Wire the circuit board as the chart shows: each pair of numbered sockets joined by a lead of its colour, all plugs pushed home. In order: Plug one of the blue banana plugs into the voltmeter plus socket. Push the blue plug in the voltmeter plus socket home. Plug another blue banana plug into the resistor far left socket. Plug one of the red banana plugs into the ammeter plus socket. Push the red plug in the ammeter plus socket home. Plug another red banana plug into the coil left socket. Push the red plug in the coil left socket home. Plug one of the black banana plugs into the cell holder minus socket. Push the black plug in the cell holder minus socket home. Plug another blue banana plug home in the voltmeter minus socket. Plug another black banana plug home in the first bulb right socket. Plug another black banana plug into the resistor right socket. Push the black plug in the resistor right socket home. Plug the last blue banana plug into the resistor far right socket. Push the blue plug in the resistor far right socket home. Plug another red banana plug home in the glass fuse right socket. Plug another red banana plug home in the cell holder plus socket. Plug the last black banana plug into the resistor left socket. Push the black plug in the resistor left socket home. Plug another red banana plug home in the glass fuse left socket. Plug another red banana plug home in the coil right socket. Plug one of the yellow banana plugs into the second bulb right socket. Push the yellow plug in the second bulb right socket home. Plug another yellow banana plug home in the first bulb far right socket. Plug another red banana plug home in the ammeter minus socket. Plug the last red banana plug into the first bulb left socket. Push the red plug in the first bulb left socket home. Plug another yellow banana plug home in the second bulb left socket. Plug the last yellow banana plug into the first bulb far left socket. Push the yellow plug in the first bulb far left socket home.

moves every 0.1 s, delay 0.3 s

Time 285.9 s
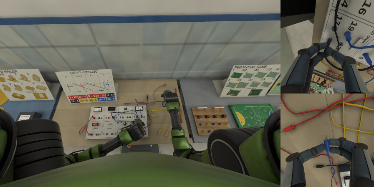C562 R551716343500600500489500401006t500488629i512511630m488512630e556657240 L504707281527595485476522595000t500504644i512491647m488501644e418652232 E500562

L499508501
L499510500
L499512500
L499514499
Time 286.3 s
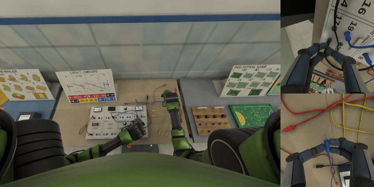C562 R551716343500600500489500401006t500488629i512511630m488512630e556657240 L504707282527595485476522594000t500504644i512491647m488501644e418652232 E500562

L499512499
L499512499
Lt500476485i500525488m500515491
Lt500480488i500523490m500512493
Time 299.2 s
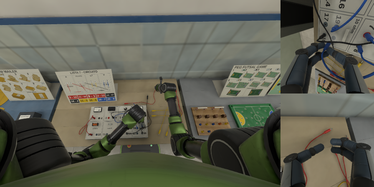C562 R550707378534577554594469485014t500484629i512515631m488515631e554656259 L504701291519591464492538592000t500506643i512486648m488499643e434656236 E500562

R511515521487544528500
R510514520487542527500
R509512518488537524500
R507509514490531519500
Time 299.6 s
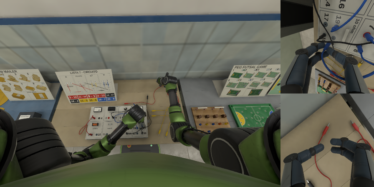C562 R553712385527593525581492442014t500484629i512515631m488515631e554653274 L504701291519591464492538592000t500506643i512486648m488499643e434656236 E500562

R505506508493520513500
R503503504496512507500
hold
hold
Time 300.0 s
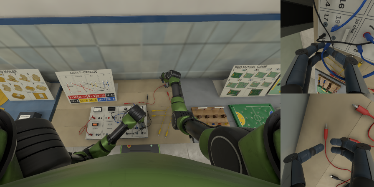C562 R556716390508599506553500415014t500484629i512515631m488515631e557648288 L504701291519591464492538592000t500506643i512486648m488499643e434656236 E500562

hold
hold
R502505500 L500504499501500500500
R504510501 L499507499502500499500
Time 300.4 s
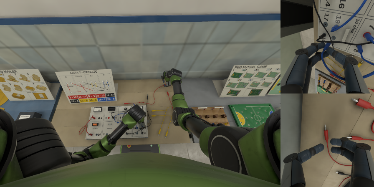C562 R557717392500600500540500409014t500484629i512515631m488515631e558646291 L504701291519591464492538592000t500506643i512486648m488499643e434656236 E500562

R507517503 L499512499
R508523503 L499515499503500499500
R506525503 L499516499
R504524501t500504500i500496500m500496500 L499515499502500499500
R502519501501500500500t500505500i500495500m500495500 L499514499
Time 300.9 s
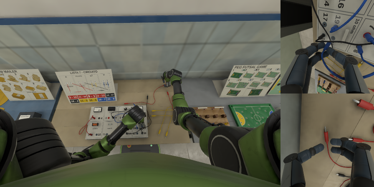C562 R558720392500600500541500409014t500484629i512515631m488515631e558645292 L504702291519592465492537593000t500506643i512486648m488499643e433656235 E500562

R501516499t500505500i500495500m500495500 L500513500
Rt500501500i500495500m500495500 L500513500
R501509498t500501500i500498499m500498499 L500514501t500490495i500516494m500503499
R501507498t500503499i500496498m500496498 L500515501t500487494i500518493m500506498
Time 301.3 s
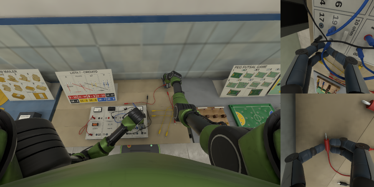C562 R559728393500600500541500409009t500487629i512513631m488513631e559643296 L504707291520592467492535593000t500506643i512486648m488499643e432656234 E500562

R500504498t500506497i500495497m500495497 L500513502t500485492i500521491m500508497
R500495498t500505498 L499511501t500484491i500524489m500510495
R500485498 L500508500t500481489i500526488m500512494
R500473499 L500506499t500479487i500528486m500513492
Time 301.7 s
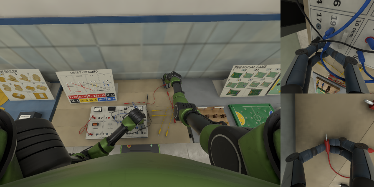C562 R559728394500600501541501409007t500488628i512512631m488512631e560643297 L504710292521592467492535593000t500505642i512486648m488498643e432656235 E500562

R500466499 L500507498i500529486
R500470499 L500507499t500481488m500513493
R500478499 L500506500i500529486
L500503499t500489494i500522490m500506497
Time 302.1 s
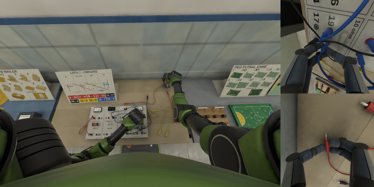C562 R559724393500600501541501409006t500488629i512511630m488511630e559644294 L504712292521592467492535593000t500503641i512484648m488500643e432656234 E500562

L500501498t500504501i500509496m500493502
R500499500 L500499497t500515504i500500498m500484504
L500499497t500516505i500498499m500484504
L500498498t500515504i500498499
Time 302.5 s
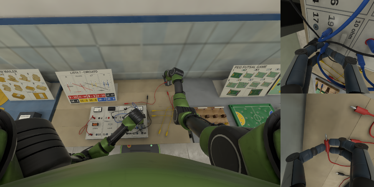C562 R559716393500600501541501409006t500488629i512511630m488511630e559646292 L504713292521592467492535593000t500502641i512484648m488500642e432656234 E500562

L500498499t500506502m500495501
L500496499t500501500i500499499
L500492499
L500484499i500498500
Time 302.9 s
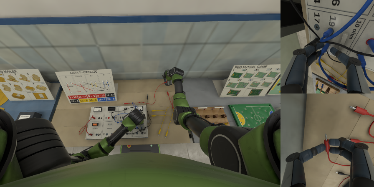C562 R559716393500600500541500409006t500488629i512511630m488511630e559645292 L504712291520592467492535593015t500516645i512483647m488486646e431656234 E500562

L500479498
L500479498i500499501
L500484498
L500491499i500501501
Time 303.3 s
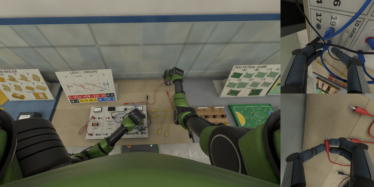C562 R559716393500600500541500409006t500488629i512511630m488511630e559645292 L504709291521592467492535593019t500519646i512482646m488483647e431656233 E500562

Li500501500
hold
hold
L500502498503500499500t500499500i500501500m500501500
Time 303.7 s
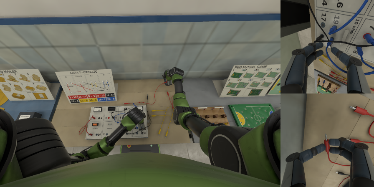C562 R559716393500600500541500409006t500488629i512511630m488511630e559645292 L504703291521592467492535593020t500519646i512481647m488483647e431656234 E500562

L500503498506500499500t500495498i500504499m500505499
L500505496509500498500t500497500i500503500m500504500
L500507496511500497500t500495499i500504499m500504499
L500509496509500497500t500487495i500510496m500510496
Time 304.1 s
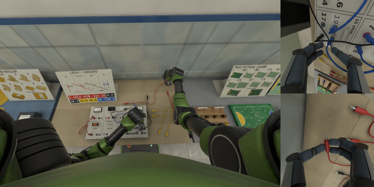C562 R559716393500600500541500409006t500488629i512511630m488511630e559645292 L504703291521593469492534594019t500518645i512483647m488483647e431656234 E500562

L500508497506500498500t500496500i500504500m500505500
L500506499t500499502m500502501
Lt500502503i500500502m500501502
Lt500498501i500503501m500503501
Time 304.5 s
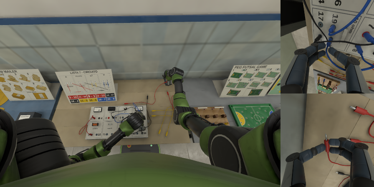C562 R559716393500600500541500409006t500488629i512511630m488511630e559645292 L504705290523595478493524597001t500509642i512490644m488491645e426654231 E500562

L500502499t500496500m500504500
L500503499t500495500i500505500m500505500
L500505499t500501500i500499500m500505500
L500506499i500500499m500505500
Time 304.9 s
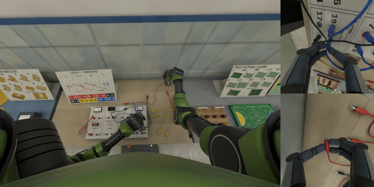C562 R559716393500600500541500409006t500488629i512511630m488511630e559645292 L504706290524595480493522597000t500509645i512491647m488493647e425654230 E500562

L500506499t500488494i500511495m500508495
Lt500479489i500518492m500513492
Lt500484493i500514495m500508495
Lt500488495i500513496m500506497
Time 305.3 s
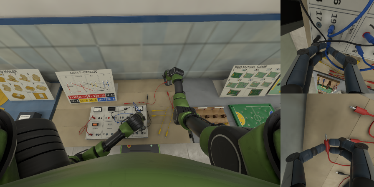C562 R559716393500600500541500409006t500488629i512511630m488511630e559645292 L504707290524595480493522597000t500509645i512490647m488498647e425654230 E500562

Lt500488494i500514495m500507496
Lt500487493m500508496
Lt500486493i500515494
Lt500485492i500516493m500509495
hold
Lt500484492i500517493m500511495
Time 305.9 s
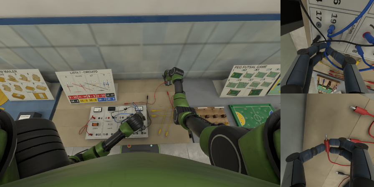C562 R559716393500600500541500409006t500488629i512511630m488511630e559645292 L504707290524595480493522597000t500505644i512490647m488499645e425654231 E500562

L499504500t500483491i500518492m500511494
hold
L500505501t500482490i500519492m500512494
L500506501
L500508500t500481489i500520491m500513493
L499509500t500480488i500521490m500513492
L499511499t500483491i500518492m500511494
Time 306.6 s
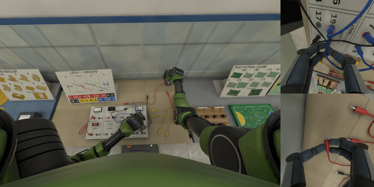C562 R559716393500600500541500409006t500488629i512511630m488511630e559645292 L504707291524595480493523597000t500504644i512490647m488500645e425654231 E500562

L499512499t500487493i500515494m500507496
L499511499t500488494
L498511499t500490495i500514495m500506497
Lt500494497i500511497m500504498
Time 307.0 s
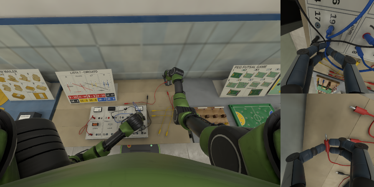C562 R559716393500600500541500409006t500488629i512511630m488511630e559645292 L504708291524595479493523597000t500504644i512490647m488500645e426654231 E500562

L499510499t500498500i500508499m500501500
L500510499
hold
L499510500i500509498
Lt500499500i500508498m500501499
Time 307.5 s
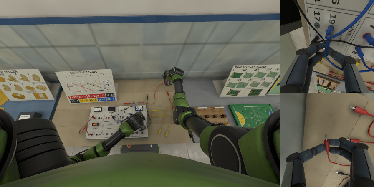C562 R559716393500600500541500409006t500488629i512511630m488511630e559645292 L504709291524595480493523597000t500504644i512489647m488498646e426654231 E500562

L498509499t500506501i500502499m500495500
L498506499t500513502i500497500m500488501
L499503498t500515502i500495500m500486501
L501499499t500513501i500495500
L502495499t500506500
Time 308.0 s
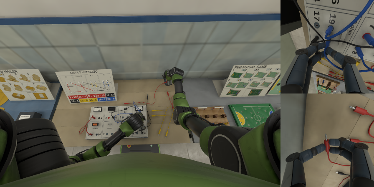C562 R559715393500600500541500409006t500488629i512511630m488511630e559645292 L504709291524595479493523597000t500505644i512488646m488495646e426654231 E500562

Lt500501500i500497500m500498500
hold
L500498499i500498500
L500495499
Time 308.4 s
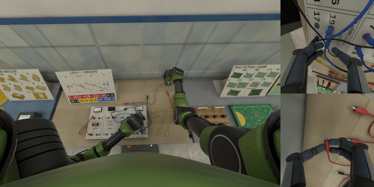C562 R559715393500600500541500409006t500488629i512511630m488511630e559645292 L504709291524595480493523597020t500520645i512483646m488483647e426654230 E500562

L500491499
L500487499
L500486499i500500501
L500488499i500501500
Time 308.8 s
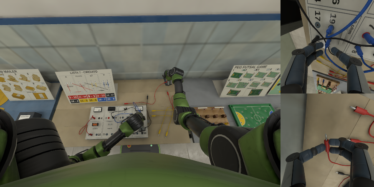C562 R559716393500600500541500409006t500488629i512511630m488511630e559645292 L504707291524595480493522597020t500519645i512482646m488483647e426654230 E500562

L500492499
Li500501500
hold
hold
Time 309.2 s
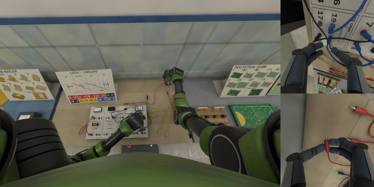C562 R559716393500600500541500409006t500488629i512511630m488511630e559645292 L504703291524595480493522597020t500519645i512482647m488483647e426654231 E500562

hold
R503495500 L497497500
R506488501501499500500 L493492500
R513476503502499500500 L488483499
R518467503503498500500 L484476499
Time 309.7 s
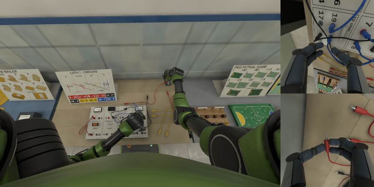C562 R559716393500600500541500409006t500488629i512511630m488511630e559645292 L504702291524595480493522597019t500519645i512482647m488483647e426654231 E500562

R524459504504498500500 L486469499500498498500
R528457504504498500500 L491467499499495496500t500502500i500498500m500498500
R531458504505497500500 L502471501496488490500
R534461504505497500500 L512477504493480484500
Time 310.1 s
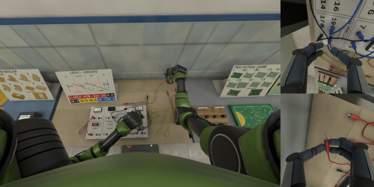C562 R563709394500600502542502409006t500488629i512511630m488511630e560646291 L501698291524595480493522597019t500519645i512482647m488483647e425654229 E500562

R536465503505497500500 L521483507490473479500
R537467502505498500500 L526486510488469475500
R537468501505498499500 L528486514486466473500
R536468501505498499500 L526485517486465473500
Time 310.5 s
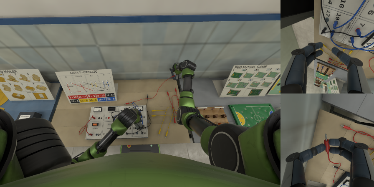C562 R574694396500600508545508411006t500488629i512511630m488511630e564646291 L502687292538590480482528594023t500520646i512480647m488481647e425653227 E500562

R530472500504497499500 L522483520485464473500
R520476499502497499500 L519482523484465473500
R498484494498495497500 L514481525483465473500
R475490488493492495500 L510480528483465473500
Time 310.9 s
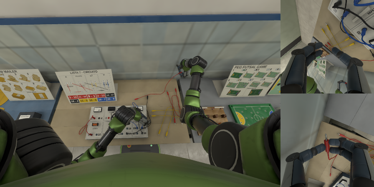C562 R586683397500599514547512413006t500488629i512511630m488511630e568645292 L511681297569572488461550577023t500521646i512480647m488481647e427653225 E500562

R450496482488489492500 L505480529482465474500
R434498478485487490500 L501481531482465474500
R425499475482485489500 L497482532481465474500
R422500474481485489500 L493483533481466474500
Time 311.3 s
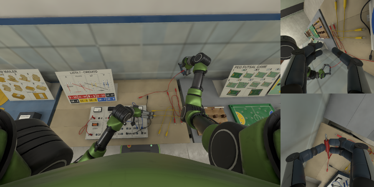C562 R584678395503599511553508416006t500488629i512511630m488511630e569644293 L516674306588547509455575548023t500521646i512480647m488481647e428653222 E500562

R422500474481485488500 L489485533480466474500
R421500474481485488500 L485486533479467474500
R421500474481485488500 L481489532478467474500
R421500474481485489500 L478491531478467474500
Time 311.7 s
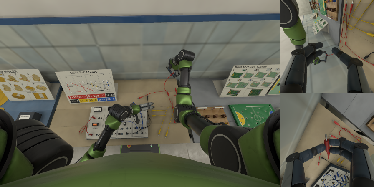C562 R561678387515599494566485426006t500488629i512511630m488511630e560644294 L516668317590526536468594514023t500521646i512480647m488481647e430653220 E500562

R421500473481484489500 L475494529478468474500
R421501473482484489500 L473497528477468474500
R421501473482484489500 L471500525477469473500
R422500473482485489500 L470503523476470473500
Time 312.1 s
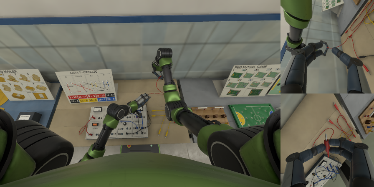C562 R536678378531592477573462444006t500488629i512511630m488511630e548642298 L510663328576513563497598483023t500521646i512480647m488481647e432652219 E500562

R424500473482486489500 L469505520476470473500
R427500475483486490500 L469507518475471473500
R436501477485488491500 L469510515475471472500
R446501481487490493500 L469512512475472472500
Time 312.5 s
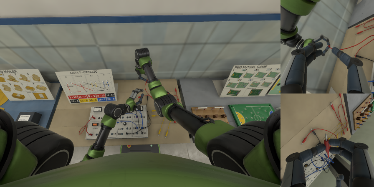C562 R511678369547581466575443467006t500488629i512511630m488511630e533635303 L500663337554513583535586463023t500521646i512480647m488481647e434652217 E500562

R461501485491493495500 L471514508475472471500
R475500490494495497500 L473515506475474472500
R487500494 L478516506477476473500
L483516508479479476500
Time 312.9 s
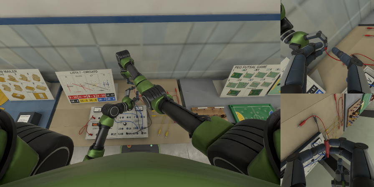C562 R491677362560569460571431488006t500488629i512511630m488511630e517623309 L489666343531525592571558460023t500521646i512480647m488481647e436652216 E500562

L490514511485484482500
L496510512490490488500
L499507510495495494500
hold
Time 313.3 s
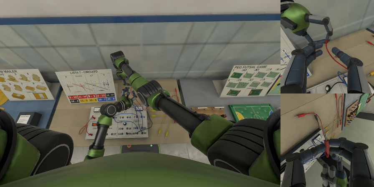C562 R486677360563566460570429493006t500488629i512511630m488511630e511616311 L481672345517541590593524472023t500521646i512480647m488481647e439652216 E500562

L501502502
hold
hold
hold
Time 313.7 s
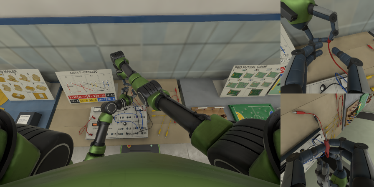C562 R486677360563566460570429493006t500488629i512511630m488511630e511616311 L480674348514546588596515477023t500521646i512480647m488481647e440653219 E500562

hold
hold
L501500498
hold
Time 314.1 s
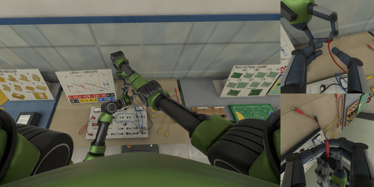C562 R486677360563567460570429493006t500488629i512511630m488511630e511616311 L481674349514546588596515477023t500521646i512480647m488481647e440653219 E500562

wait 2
L502501503
L503503507
L505505513500500499500
L507506517t500496500i500505500m500505500
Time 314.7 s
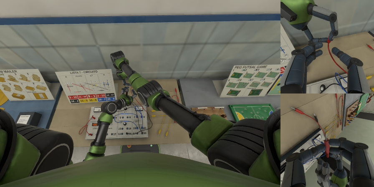C562 R486677360563567460570429493006t500488629i512511630m488511630e511616311 L481674348514546588596515477023t500521646i512480647m488481647e440653219 E500562

L507506517t500495500m500506500
L506505514499500500500t500495500i500505500m500506500
L504503509t500495500i500506500m500505500
Lt500497499i500503499m500503499
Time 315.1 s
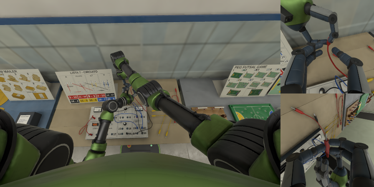C562 R486677360563567460570429493006t500488629i512511630m488511630e511616311 L482675352515546588596514476022t500520646i512481647m488481647e440654223 E500562

L502501501t500488495i500510496m500510496
Lt500496499i500504499m500504499
Lt500490496i500509497m500508497
Rt500504498i500497499m500497499 Lt500490496i500510496m500506498
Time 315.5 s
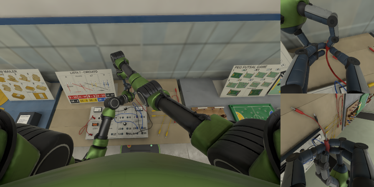C562 R486677360563567460570429493006t500488629i512511630m488511630e511616311 L483676356515547587596514477010t500514645i512487647m488488647e441655227 E500562

Rt500501499i500499500m500499500 Li500511496
Rt500499500i500501500m500501500 Lt500493497m500502499
Rt500498500i500502500m500503500 Lt500494498i500509497
Rt500497499i500504499m500504500 Lt500495499i500508498m500499501
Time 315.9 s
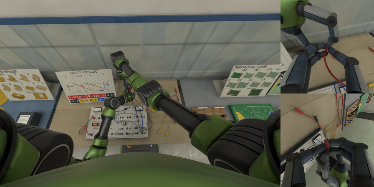C562 R486677360563566460570429493006t500488629i512511630m488511630e511616311 L484676356515547587596514476002t500510644i512488646m488495644e441655227 E500562

Rt500496499i500505499m500505500 Lt500496499i500507498m500498501
Rt500494500i500505500m500505501 Lt500497499m500498501
Ri500504501m500504501 Lt500499499i500506498m500497501
Rt500498501 Lt500501500i500505499m500496502
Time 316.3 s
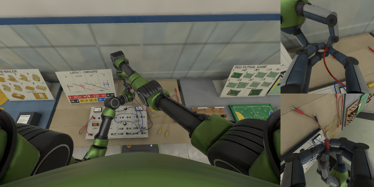C562 R486677360563566460570429493011t500485629i512513630m488513630e511616311 L484676356515547587596514476000t500509644i512488646m488498643e441655227 E500562

Li500504499
Rm500501500 Lt500497499i500505498m500499500
R500500500 L500500498t500487495i500512495m500507497
R498498502 L500500497t500478488i500519490m500515492
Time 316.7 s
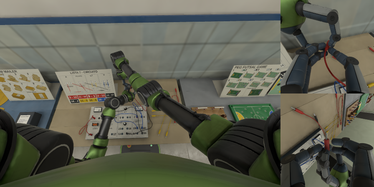C562 R486677360563566460570429493022t500480629i512518630m488518631e511616311 L484676356515547587596514476003t500511645i512488647m488495645e441655228 E500562

R495495505 L498499493t500475485i500523488m500517491
R494495508500499502500t500504500i500497500m500497500 L495498490498498500500i500525487
R497504510498495505500t500503498i500498499m500498499 L490496484493495500500t500479488i500527486m500511494
R504517510496490509500t500503500i500497500m500497500 L484494479487491500500
